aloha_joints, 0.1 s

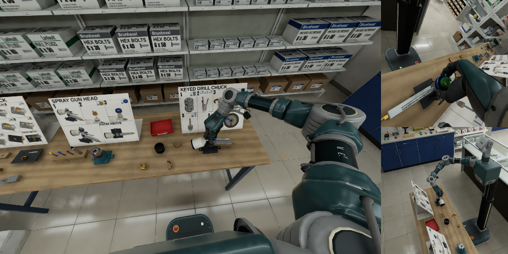R joints 77 50 -97 82 123 -75 -99, 487 -186 145, 0 0 -100, -52 86 0, 37, tips 16 21 124, 25 72 125, 7 74 125, -10 43 56, -22 42 51. Torso joints 875. Base. Head -8 52. Camera 126 -16 709, 61 -8 -79, -14 -99 0
[1.351, 0.875, -1.698, 1.431, 2.138, -1.303, -1.733, 0.39, 0.016, 0.021, 0.124, 0.025, 0.072, 0.125, 0.007, 0.074, 0.125, -0.010, 0.043, 0.056, -0.022, 0.042, 0.051, 0.875, 0.000, 0.000, 0.000, -0.140, 0.908]

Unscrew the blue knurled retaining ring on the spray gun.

[1.369, 0.729, -1.712, 1.308, 2.070, -1.569, -2.084, 0.24, 0.016, 0.051, 0.115, 0.022, 0.058, 0.121, 0.006, 0.059, 0.120, -0.010, 0.043, 0.056, -0.021, 0.041, 0.051, 0.874, 0.000, 0.000, 0.000, -0.140, 0.909]
